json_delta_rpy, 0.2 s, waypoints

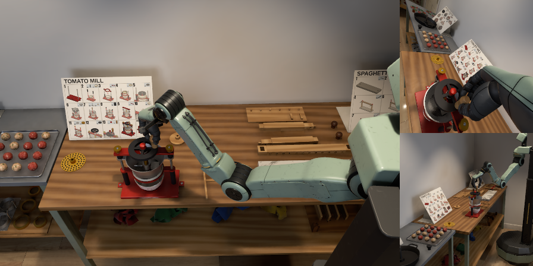R 372 622 1099, 0 0 -100, 76 65 0, 18, tips 19 36 149, 31 73 150, 8 74 149, -13 52 68. Base. Camera -423 374 1948, 70 7 -72, 8 -100 -2

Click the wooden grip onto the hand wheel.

{"arm": {"position": {"x": 0.0, "y": -1.9, "z": -7.6}, "rotation": {"roll": 1.5, "pitch": 0.4, "yaw": 0.0}, "grip": 0.03, "thumb": {"thumb_x": 1.1, "thumb_y": 15.0, "thumb_z": -3.9}, "index": {"index_x": -1.0, "index_y": -6.9, "index_z": -2.0}, "middle": {"middle_x": -0.1, "middle_y": -7.8, "middle_z": -2.7}, "ring": {"ring_x": 0.0, "ring_y": 0.1, "ring_z": 0.0}}}
